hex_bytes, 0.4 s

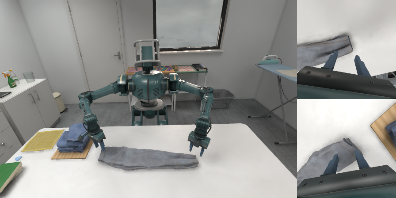R -337 693 690, 7 100 -1, -85 6 53, 50. L 256 698 635, -6 100 2, 80 6 -59, 52. Base. Camera 803, -2 46 89, 100 4 0

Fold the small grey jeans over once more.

7DF8948C283D7E44E592484B7FD8A98207C946E86A800800800
